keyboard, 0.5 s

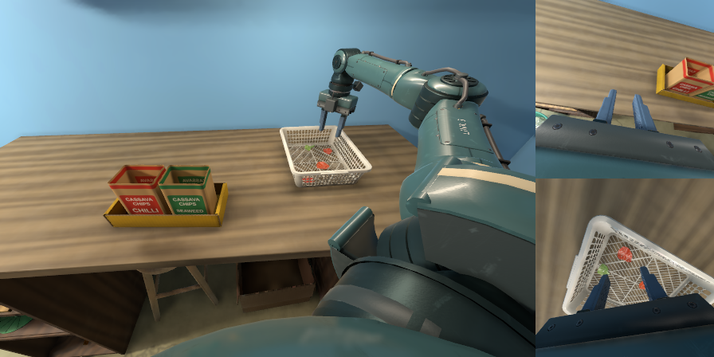R 216 316 637, -2 100 0, 72 2 -69, 54. L -522 233 192, -2 69 72, 100 0 4, 30. Base. Head -41 40. Camera 411, 0 64 77, 100 0 0

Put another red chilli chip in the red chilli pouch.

R> d8 f2 w4
